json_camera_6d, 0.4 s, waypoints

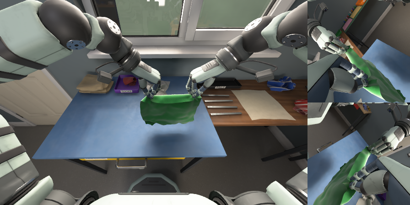R 146 -29 360, 0 66 75, -100 -1 0, 0, tips 12 34 105, 17 44 106, 3 45 107, -10 38 102. L -11 -26 359, 1 65 76, -100 0 1, 0, tips 12 -34 104, 19 -42 106, 4 -43 106, -11 -38 103. Base. Head 0 49. Camera 1328, 0 -66 -75
{"right": {"position": [0.146, -0.029, 0.360], "rotation": [-0.008, 0.749, -0.662, -1.000, -0.007, 0.005], "gripper": 0.000, "thumb": [0.012, 0.034, 0.105], "index": [0.017, 0.044, 0.106], "middle": [0.003, 0.045, 0.107], "ring": [-0.010, 0.038, 0.102]}, "left": {"position": [-0.011, -0.026, 0.359], "rotation": [-0.004, 0.758, -0.653, -1.000, 0.001, 0.007], "gripper": 0.000, "thumb": [0.012, -0.034, 0.104], "index": [0.019, -0.042, 0.106], "middle": [0.004, -0.043, 0.106], "ring": [-0.011, -0.038, 0.103]}, "base": [0.000, 0.000, 0.000], "head": [0.001, 0.849]}

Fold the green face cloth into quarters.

{"right": {"position": [0.146, -0.015, 0.385], "rotation": [-0.009, 0.746, -0.666, -1.000, -0.004, 0.010], "gripper": 0.000, "thumb": [0.014, 0.050, 0.098], "index": [0.017, 0.034, 0.102], "middle": [0.004, 0.038, 0.103], "ring": [-0.010, 0.039, 0.102]}, "left": {"position": [-0.011, -0.012, 0.384], "rotation": [0.007, 0.751, -0.660, -1.000, 0.007, -0.003], "gripper": 0.000, "thumb": [0.014, -0.048, 0.099], "index": [0.017, -0.034, 0.103], "middle": [0.004, -0.037, 0.103], "ring": [-0.010, -0.039, 0.102]}, "base": [0.000, 0.000, 0.000], "head": [0.016, 0.854]}
